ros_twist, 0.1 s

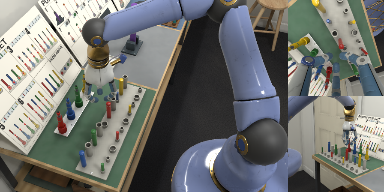R 524 -105 125, 1 -1 -100, -50 86 -2, 20, tips 0 -17 146, 16 9 146, -16 10 146. Base. Camera 257 420 801, 15 -64 -75, -95 -31 7

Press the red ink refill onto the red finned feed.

twist: {linear: {x: -0.166, y: 0.143, z: -0.063}, angular: {x: 0.00, y: 0.00, z: 0.00}}
gripper: {position: 0.020}
thumb: {thumb_x: 0.000, thumb_y: 0.000, thumb_z: 0.000}
index: {index_x: 0.000, index_y: 0.000, index_z: 0.000}
middle: {middle_x: 0.000, middle_y: 0.000, middle_z: 0.000}
cmd_vel: {linear: {x: 0.000, y: 0.000}, angular: {z: 0.00}}
